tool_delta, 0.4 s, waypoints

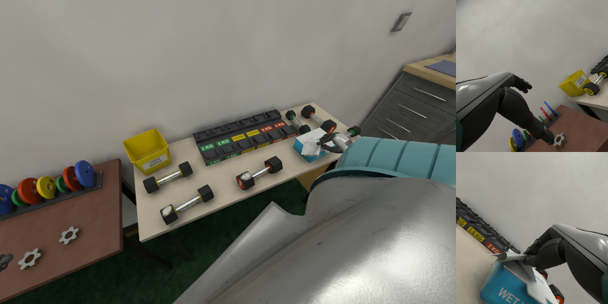R 400 515 498, -33 70 64, -32 -72 62, 0, tips 14 40 125, 22 49 125, 5 49 126. L -445 435 16, -10 67 74, 9 74 -66, 96, tips 15 12 123, 21 -106 124, 4 -106 125. Base. Head -43 49. Camera 621, 0 75 66, 100 0 0

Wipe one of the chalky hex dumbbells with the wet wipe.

R578519473500515485500t503522491i497484493m500491495 L500500499
